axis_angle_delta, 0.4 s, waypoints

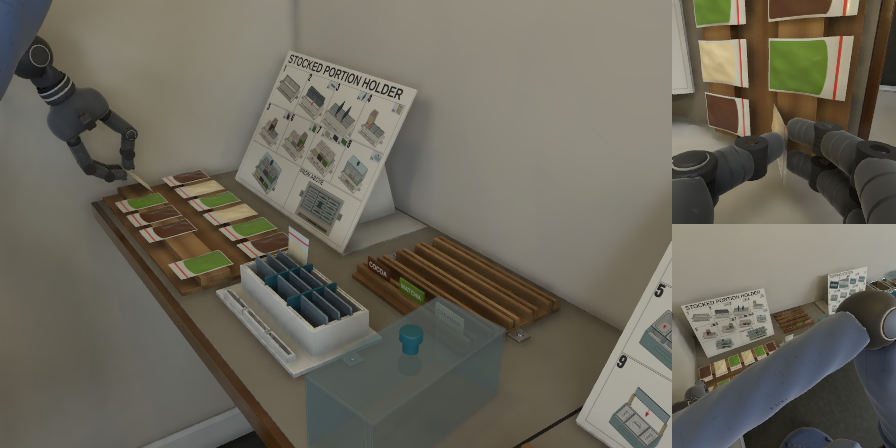R 572 387 76, 48 9 -87, -88 -1 -48, 0, tips 0 -11 175, 15 11 177, -15 12 177. Base. Camera 343 -853 518, 45 78 -44, 86 -50 -1

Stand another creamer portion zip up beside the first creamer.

position: 0.1 0.0 2.2; rotation: -0.03 0.99 0.10 4.8; thumb: 0.0 0.5 -0.2; index: 0.0 -0.3 -0.1; middle: 0.0 -0.3 -0.1
base: 0.0 0.0 0.0
